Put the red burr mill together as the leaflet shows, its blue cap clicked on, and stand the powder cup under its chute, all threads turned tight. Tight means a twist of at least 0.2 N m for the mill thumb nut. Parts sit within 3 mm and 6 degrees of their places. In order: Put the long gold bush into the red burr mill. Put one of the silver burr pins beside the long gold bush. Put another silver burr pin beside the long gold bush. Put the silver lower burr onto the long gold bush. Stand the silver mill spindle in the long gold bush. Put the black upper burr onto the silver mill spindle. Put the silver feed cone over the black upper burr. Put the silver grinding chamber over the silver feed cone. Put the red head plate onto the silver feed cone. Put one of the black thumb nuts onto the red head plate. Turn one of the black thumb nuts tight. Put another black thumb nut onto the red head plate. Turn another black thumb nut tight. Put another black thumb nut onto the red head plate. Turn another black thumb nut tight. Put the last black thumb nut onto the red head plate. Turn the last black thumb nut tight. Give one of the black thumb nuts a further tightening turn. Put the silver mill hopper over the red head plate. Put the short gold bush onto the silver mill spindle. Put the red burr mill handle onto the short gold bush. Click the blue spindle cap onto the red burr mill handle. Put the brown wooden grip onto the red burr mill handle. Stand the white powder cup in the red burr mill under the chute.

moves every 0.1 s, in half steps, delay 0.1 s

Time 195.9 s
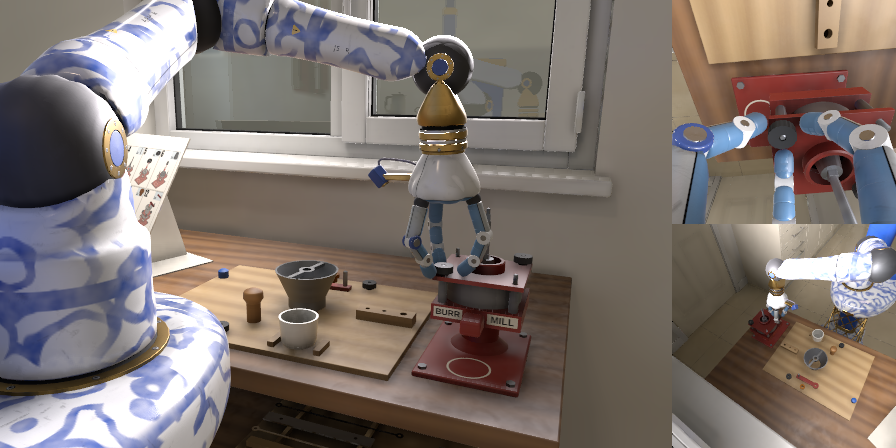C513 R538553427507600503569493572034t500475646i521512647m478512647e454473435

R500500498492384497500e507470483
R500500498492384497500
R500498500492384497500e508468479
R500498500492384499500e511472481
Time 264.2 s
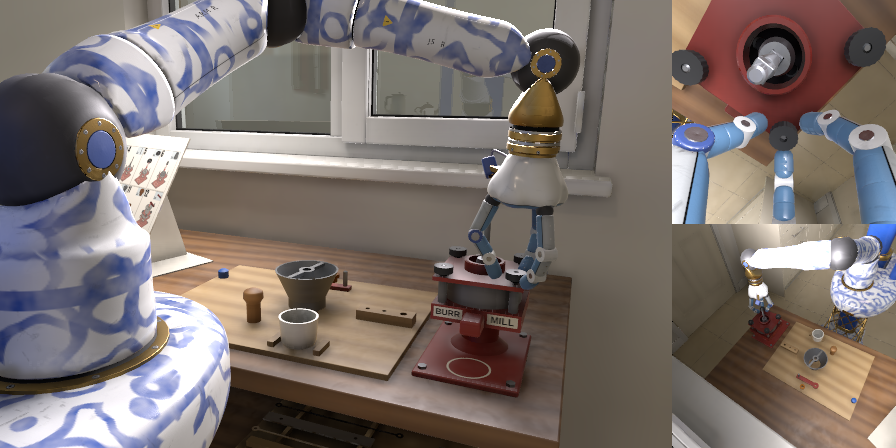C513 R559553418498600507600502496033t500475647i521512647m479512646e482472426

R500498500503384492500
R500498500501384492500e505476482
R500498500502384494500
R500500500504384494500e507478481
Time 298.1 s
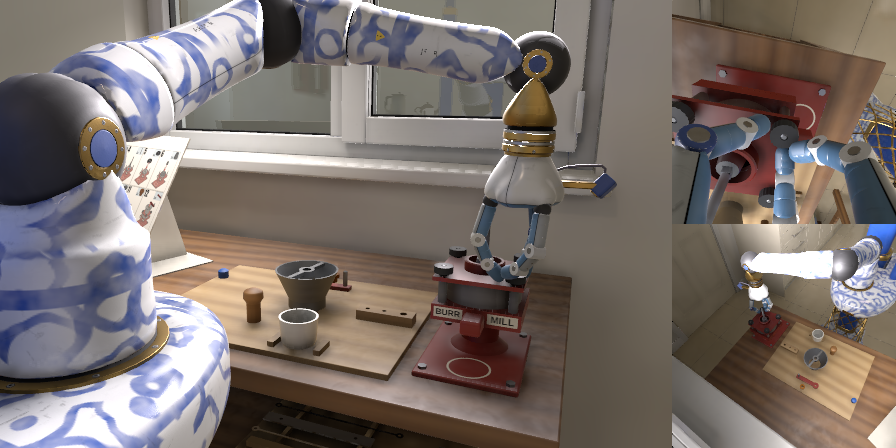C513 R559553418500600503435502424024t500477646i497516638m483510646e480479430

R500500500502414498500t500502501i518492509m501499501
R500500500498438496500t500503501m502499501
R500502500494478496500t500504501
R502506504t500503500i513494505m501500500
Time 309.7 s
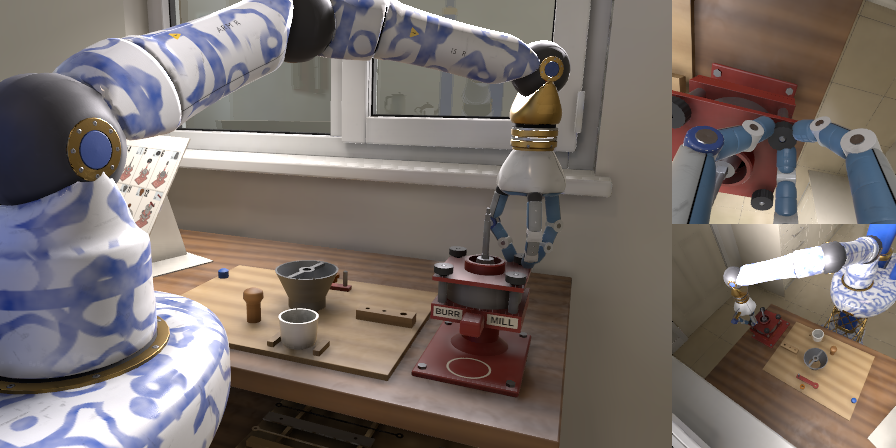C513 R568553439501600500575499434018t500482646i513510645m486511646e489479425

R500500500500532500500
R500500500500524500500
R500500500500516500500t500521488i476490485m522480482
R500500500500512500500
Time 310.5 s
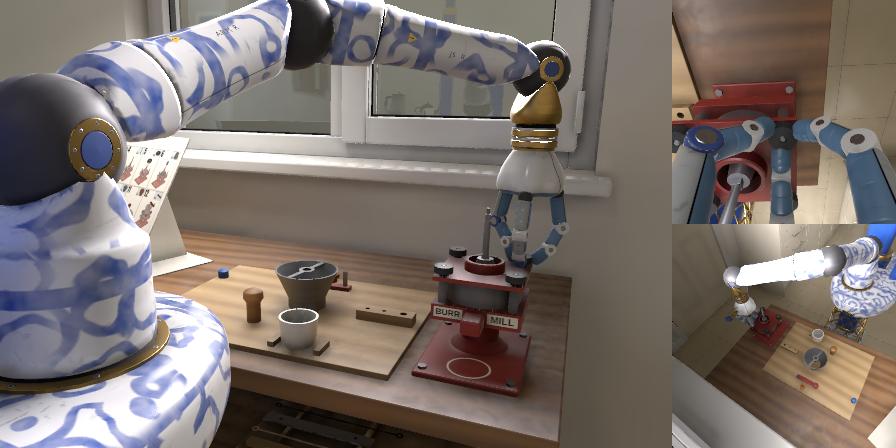C513 R568553439501600500554499416018t500483646i513510645m484506646e488480426

R500500500500512500500
R500500500500512500500
R500498500500510500500i477487485m524483482
R500498500500510500500
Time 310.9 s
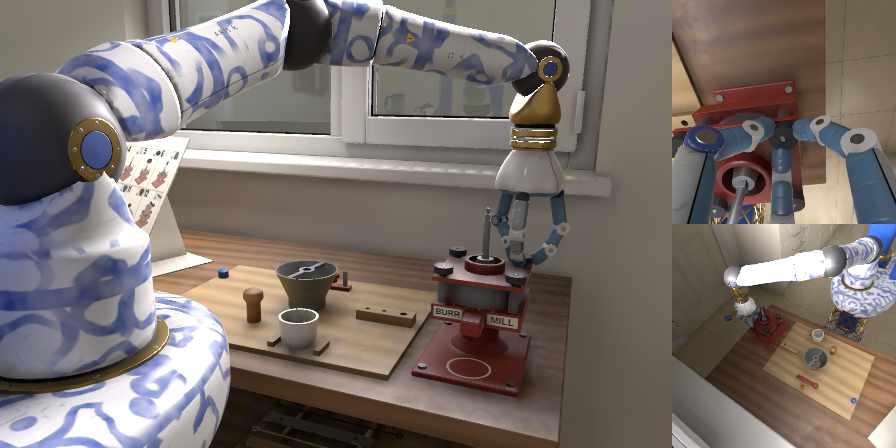C513 R568553439501600500546500411018t500483646i513509645m484507646e488481427

R500500500500514500500
R500500500500522500500
R500498500500528500500
R500498500500532500500
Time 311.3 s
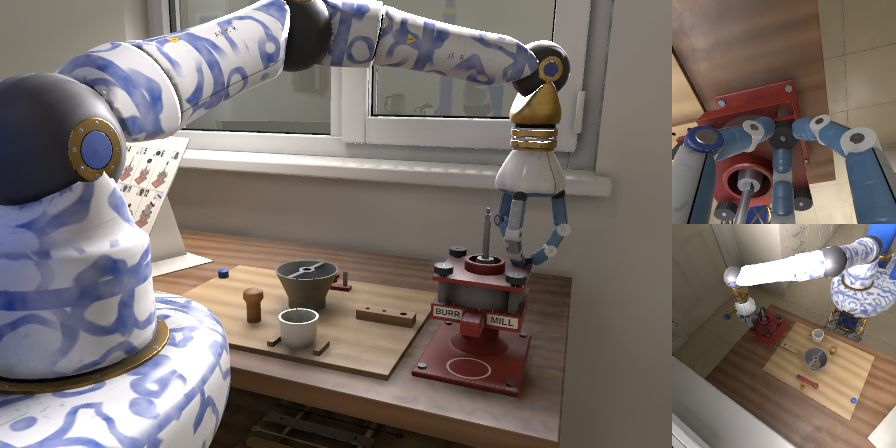C513 R568553439501600500536500407018t500483646i514509645m485507646e488481427

R500500500500532500500
R500500500500532500500
R500498500500530500500
R502498500500524500500
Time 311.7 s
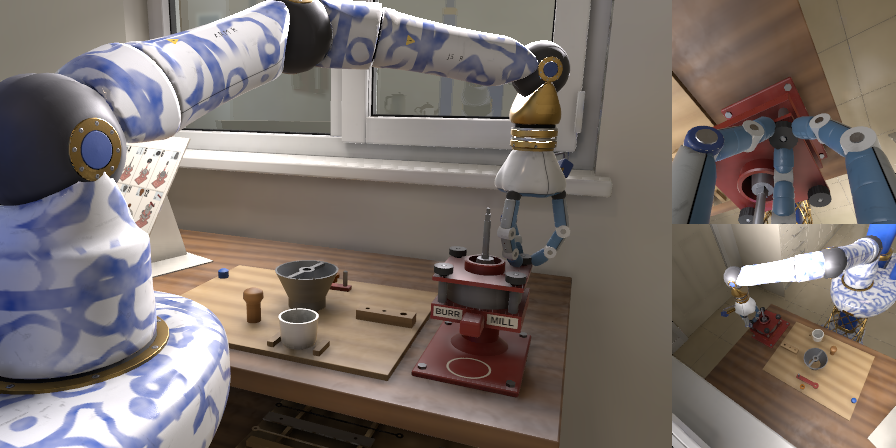C513 R568553439501600500513500401018t500483646i515508645m486508646e488482427

R502500500500516500500
R502500500500512500500
R502498500500512500500
R502498500500512500500t500521488i475490485m521480483
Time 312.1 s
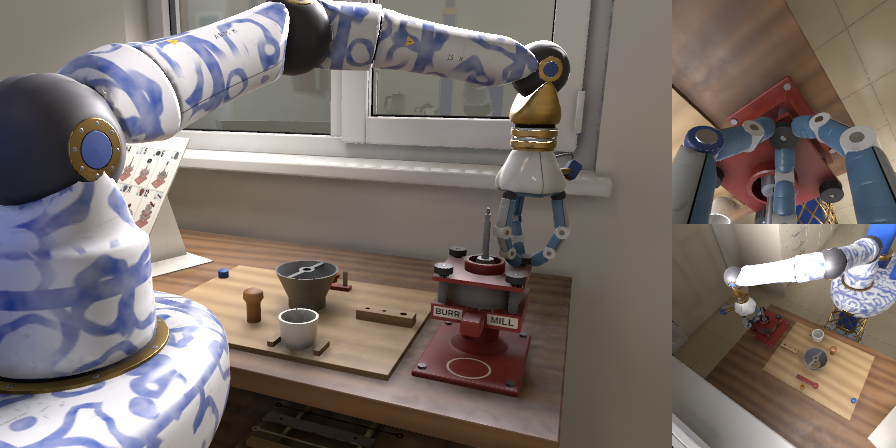C513 R568553439500600500502500400018t500483646i515507645m486509646e488482427

R502500500500512498500
R502498500500512498500
R502498500500512500500
R502500500500512500500
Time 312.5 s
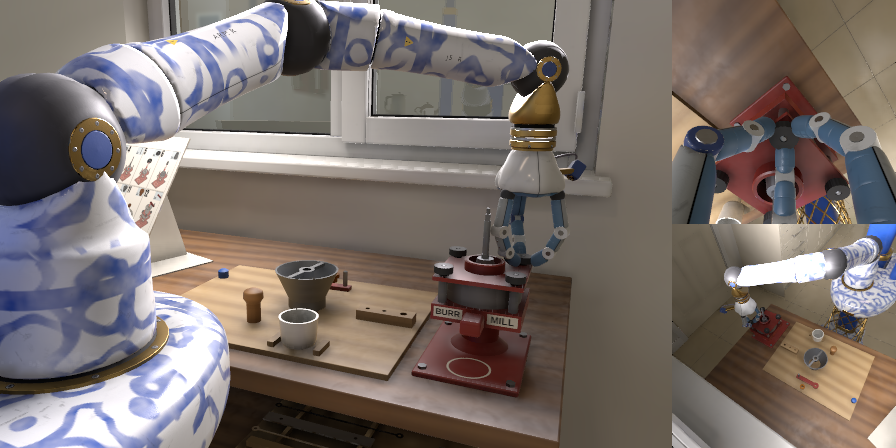C513 R568553439501600500493500400018t500483646i515507645m486509646e487482427

R502500500500512500500i474491484m521479482
R502498500500512500500
R502498500500512500500
R502500500500512500500
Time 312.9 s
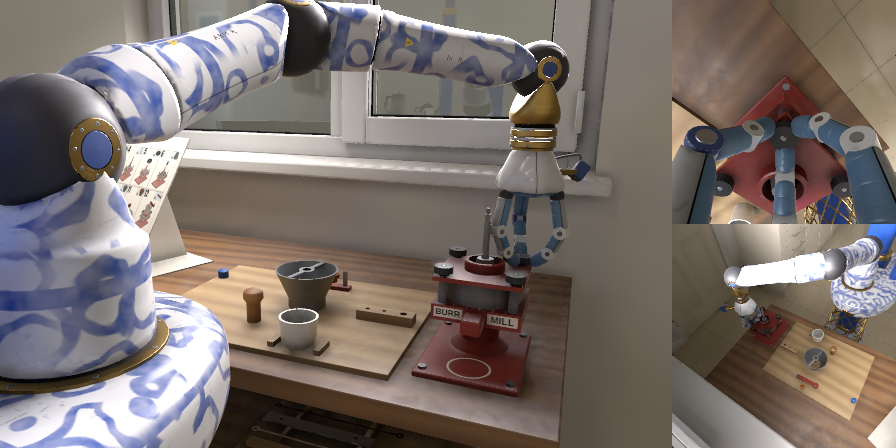C513 R568553439501600500485500401018t500483646i515507645m486509646e487482428

R502500500500512500500t500522488i474492485m521478482e500510504
R502498500500512500500
R500500500500498500500
hold
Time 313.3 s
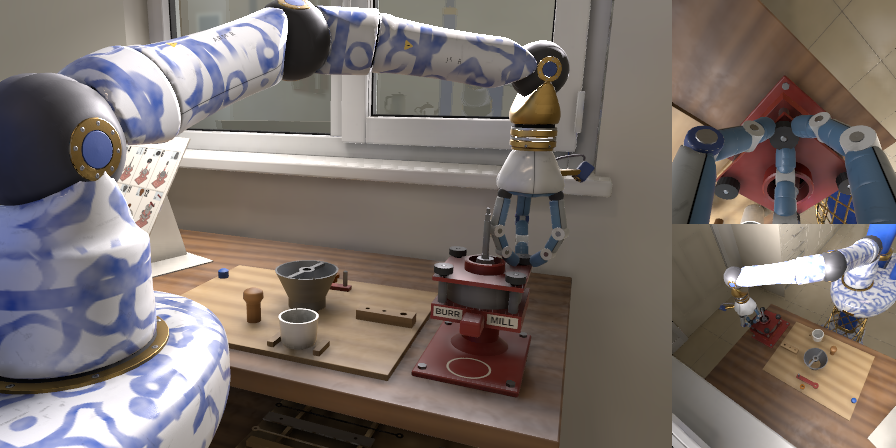C513 R568553439501600500479500402018t500483646i516507646m486510646e487483428

Ri473493485m520476482
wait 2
Rt500515493i483494491m516486489
Rt500504498i495499498m504496498
Rt500499500i501500500m499500500
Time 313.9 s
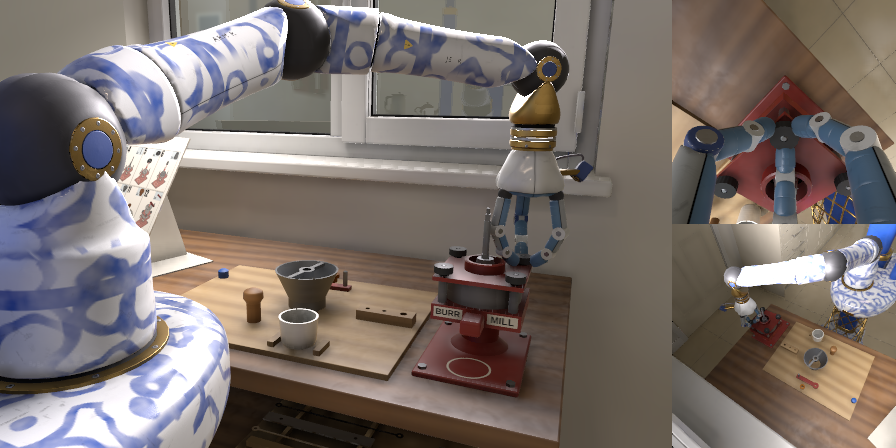C513 R568553439501600500482500402019t500483646i516507646m487510646e487483428

Rt500499500i501501500m498500500
Rt500498500i501501500m498500500
Rt500498500i501502500m498500500
hold
Rm498500500
R500494500500498500500
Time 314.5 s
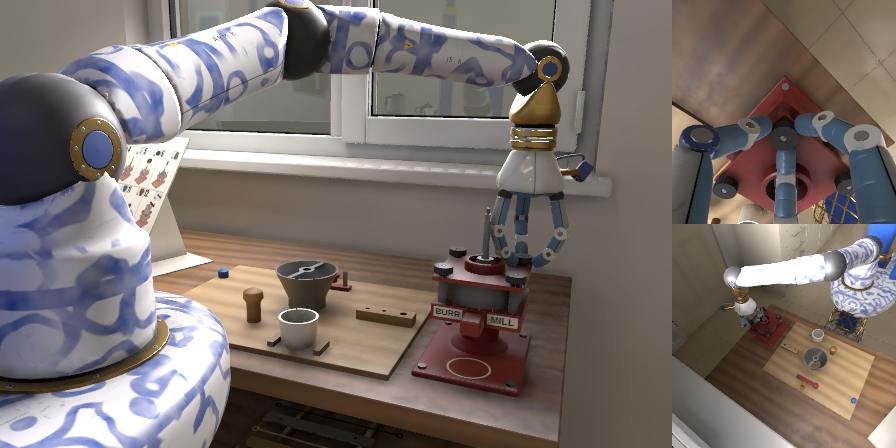C513 R568553439501600500481500402025t500479646i518509646m484512646e487483428

R500472500500496500500m498500500
R500452498500482500500i501501500m498500500
R498444494500450500500t500499500
R495448490500420500500i501502500
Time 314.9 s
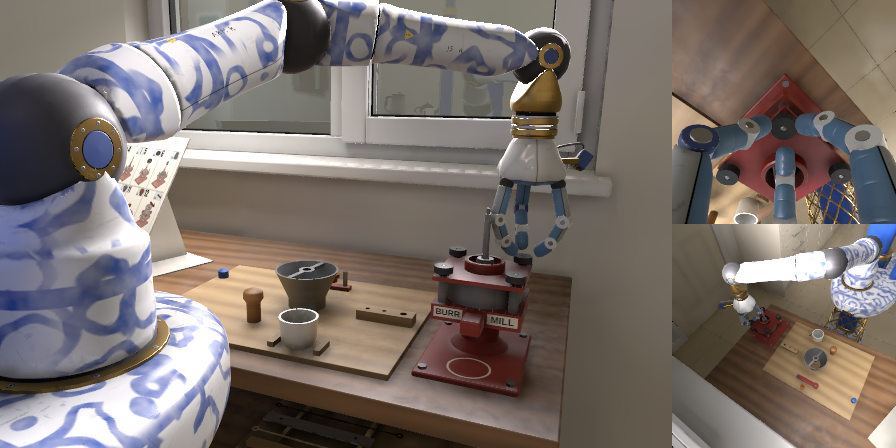C513 R568546439501600500493500400027t500479646i519510646m482511646e487478426

R495454486500408500500t500498500
R495460482500406500500t500496500i503502500m497501500
R492466479500404502500
R488472473500404502500e491464483
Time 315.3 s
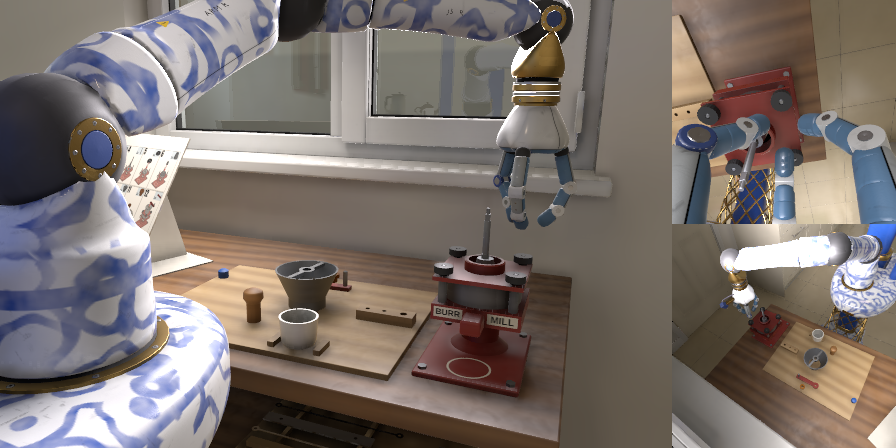C513 R567537435501600500558500419031t500476646i521512646m480512646e486469422

R485482467500404500500e485464485
R483490465500402500500e484462481
R483500463498404500500e488464477
R485508461498404500500e492466477
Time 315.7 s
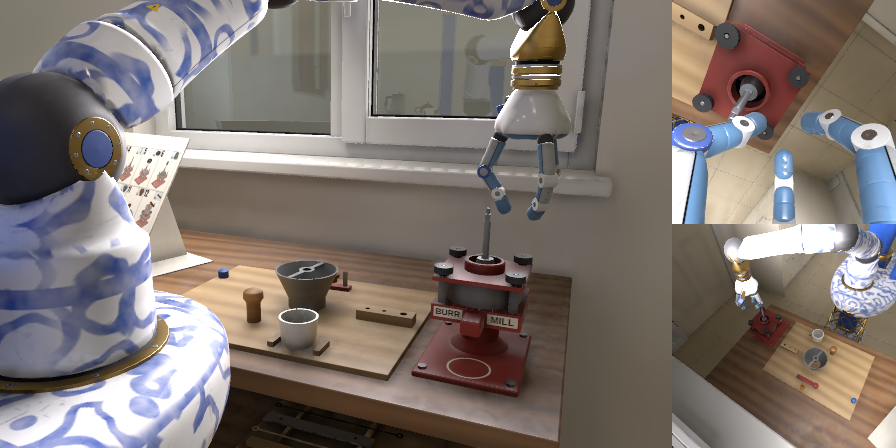C513 R563534428501600501597499477035t500474646i522512646m478512646e482461418

R483516459498402500500e494468474
R483526461500412502500e496474476
R485542467500440502500
R490552477498470500500
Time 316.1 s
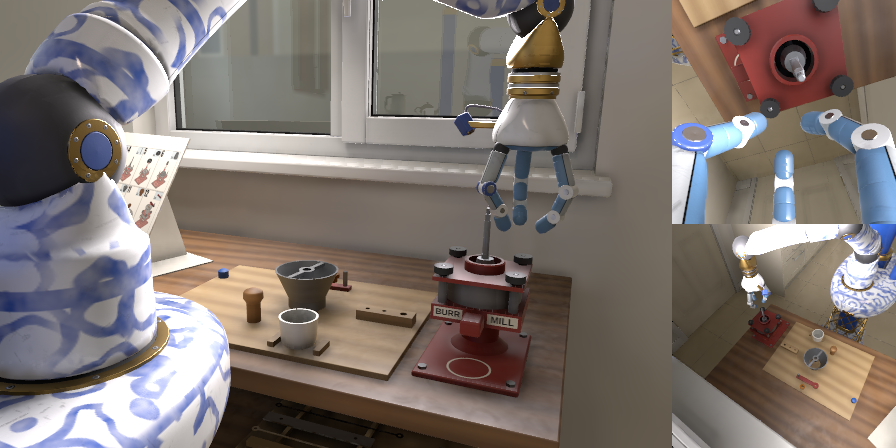C513 R560539420501600501591499542035t500474646i522512646m478512646e482455413

R495554488
R498544496500498500500
R500524500
hold
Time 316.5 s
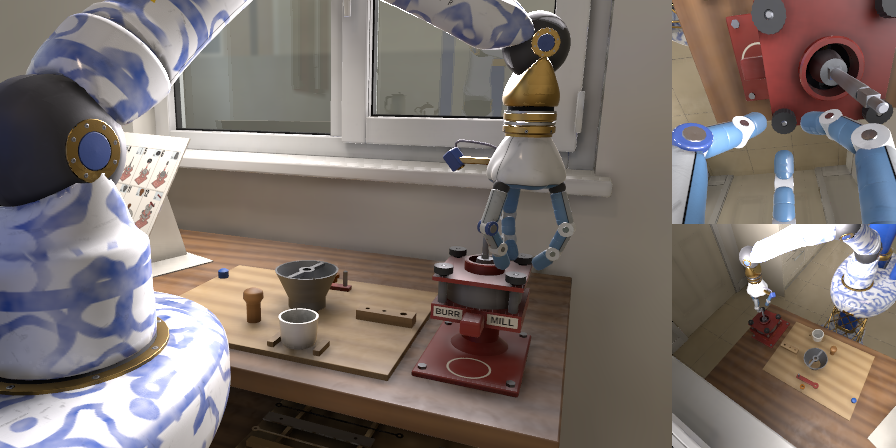C513 R559549418500600500587499550035t500474646i522512646m478512646e483457414

R500500500
hold
hold
R500506500
R500510500
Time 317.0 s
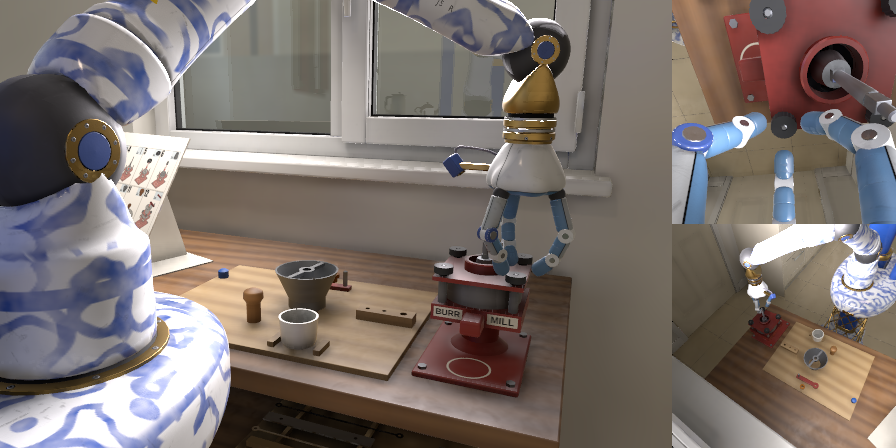C513 R559550418501600500587499550035t500474646i522512646m478512646e483458414

R500512500
R500512500
R500512500
R500510500
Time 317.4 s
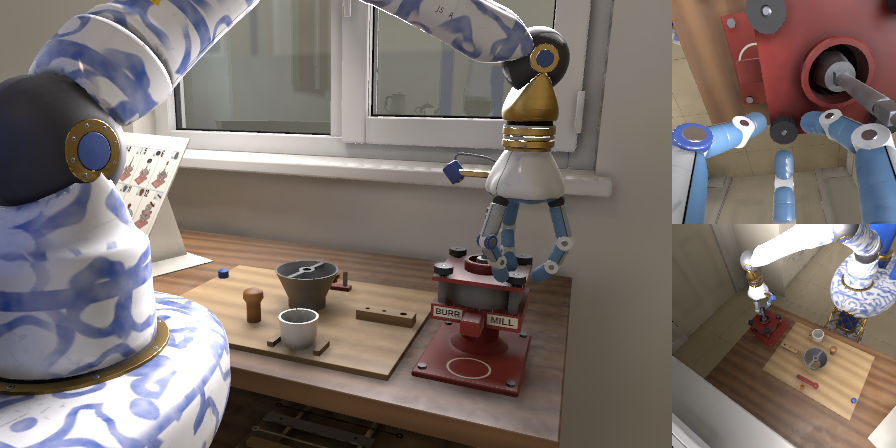C513 R559553418500600500587499550035t500474646i522512646m478512646e484459414

hold
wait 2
Rt500504500i496499500m503498500
hold
Rt500504500i496498500
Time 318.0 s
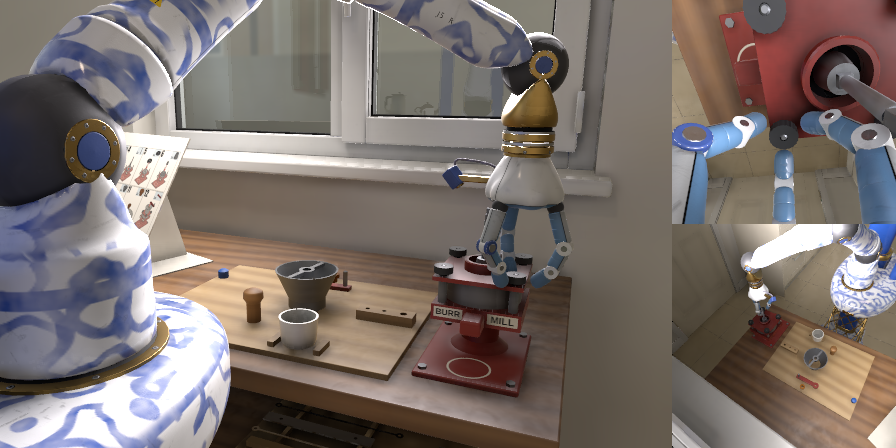C513 R559553418501600500587499550032t500476646i521512646m479512646e484459414

Rt500504500i497498500m503498500
Rt500504500i497498500m503498500
Rt500504500i497498500m503498500
R500500500t500502499i498499499m502499499
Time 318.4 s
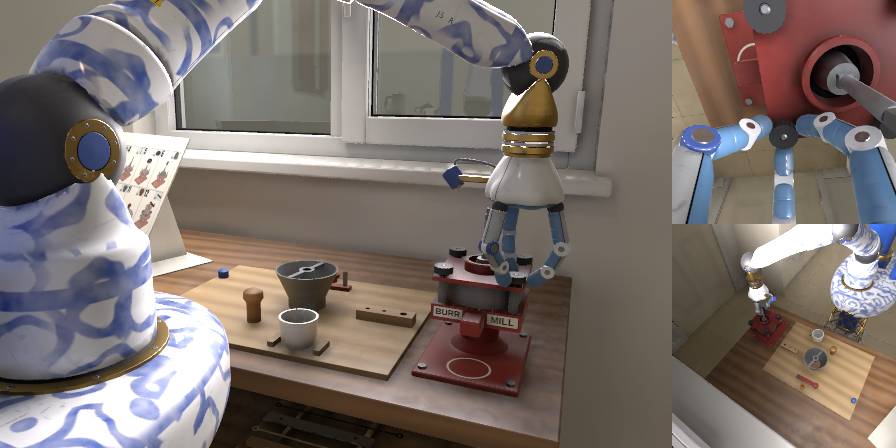C513 R559553418501600500587499550023t500480647i517510646m483510646e484459414

Rt500506497i492495496m508496496
Rt500511494i486492492m513493492
Rm513493493
Ri487492493
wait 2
R500498500500514500500t500512495i486491492m514492493
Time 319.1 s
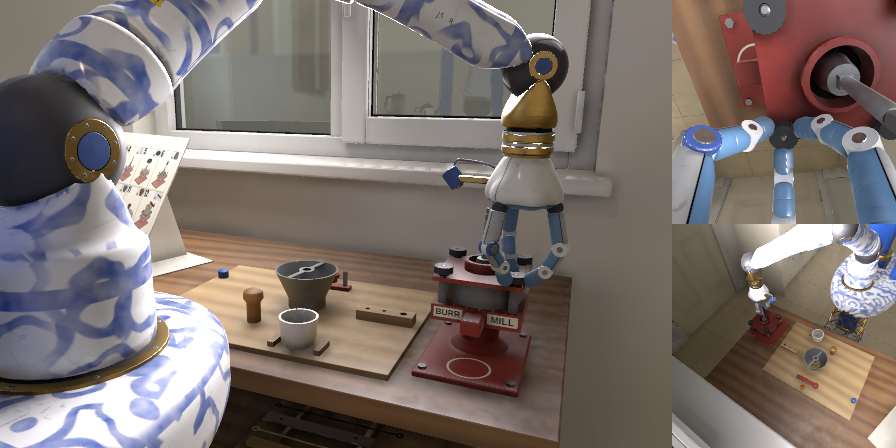C513 R559553418501600500587499549019t500482645i515509645m485508645e484459415

R500498500500526500500t500513494i485490491m515491492
R500500500500530500500i484490490m515491491
R500500500500532500500
R500500500500532500500i482492490e493510515
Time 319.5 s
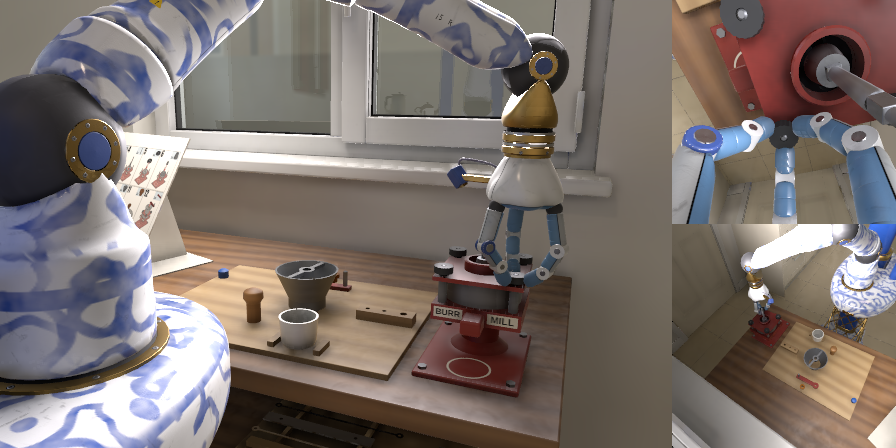C513 R559553418500600501595499530019t500482645i516507645m487510645e484460416

R498500500500532500500t500514493i480493489m514488491
R500498500500532500500t500516491i477492487m516486489
R500498500500532500500t500518490i475491485m518483487
R500498502500532498500t500519490i473492484m518481486
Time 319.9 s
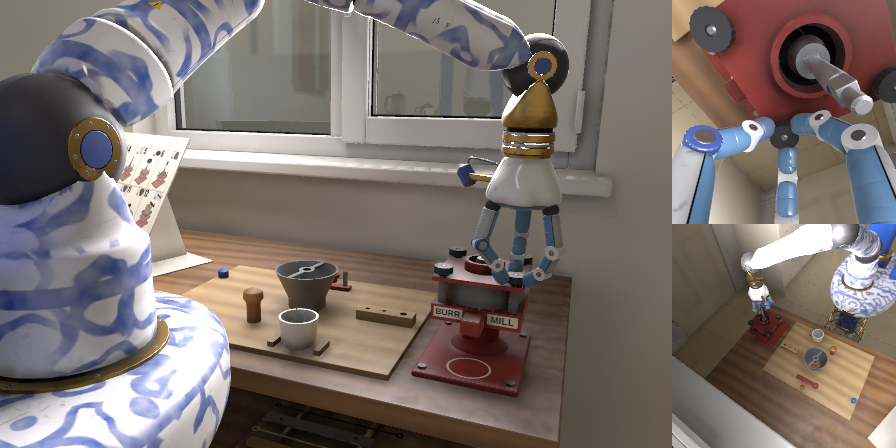C513 R559554418500600501600500507019t500482645i517505645m489512644e483462418

R500498502500530498500i472493484m516480486
R500498500500524500500i473495485m517479485
R500498498500516500500i474497485m517477484
R500498498500512500500
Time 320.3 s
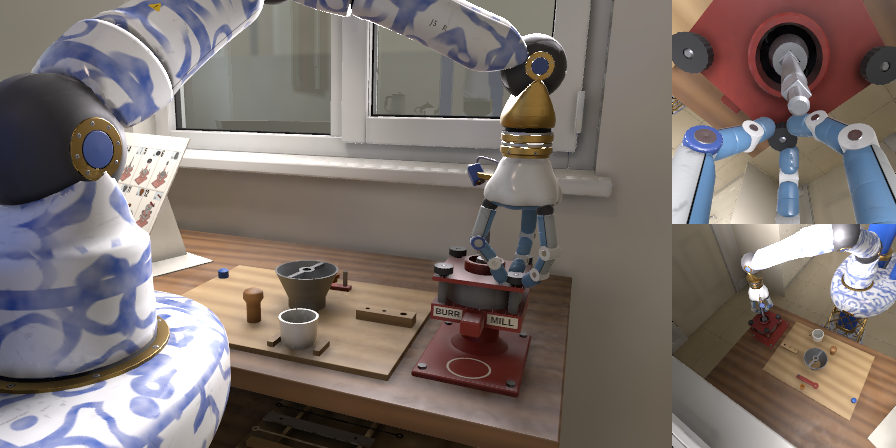C513 R559554418501600500599499490018t500483645i515503644m488513645e482463419

R500498498500512500500t500519489i474499486m516475484
R500498498500512500500
R500498496500510500500i473500486m515473484
R500498496500510500500
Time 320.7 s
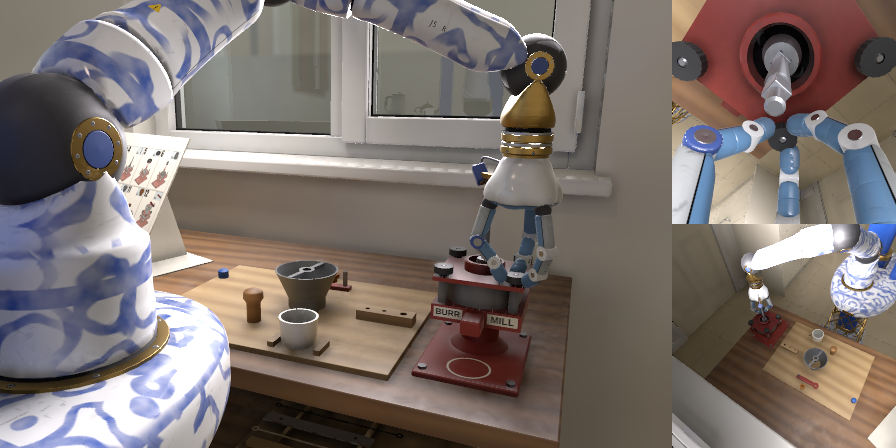C513 R559554418501600500598499482018t500483645i515503644m488513645e482463420

R500500500500500500500t501519490i473502486m514472484
Rt501519490i472502486m514471483
R500498498
Rt501519489i473503486m514470482
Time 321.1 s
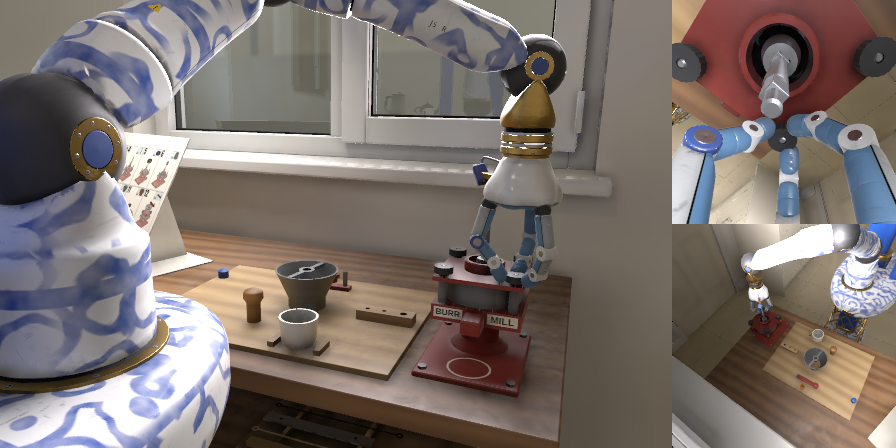C513 R559554418501600500599499483018t500483645i515503644m487513645e482463420

hold
Rt501519490i474503487m515471483
Rt500509496i487500495m508485494
Rt500499500i500499500m501500500
Ri501500500m500501500
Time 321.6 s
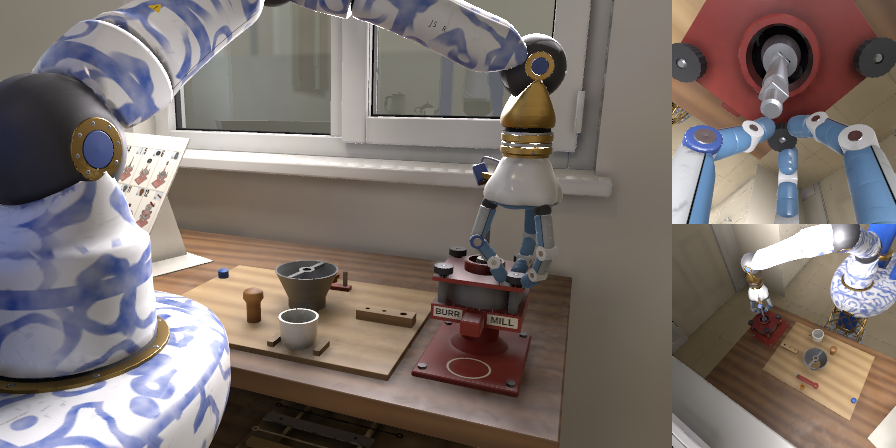C513 R559553418501600500599499483018t500482645i515503645m487513645e482463420

Rt500499500i501501500m498500500
Rt500499500i500502500m497500500
R500500500t500497500i501503500m497500500
Ri501503499m497501499
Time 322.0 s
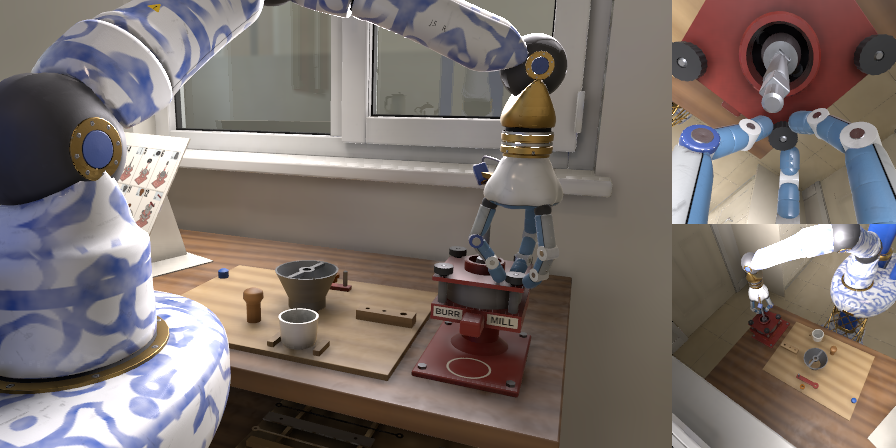C513 R559553418501600500598499482023t500480646i518503645m485514645e482463419

Rm498501500
Rt500500499
Rt500499500i502503501m498499501
R498488500i502504502m497498501
R496468498t500498501i502505502m497498501
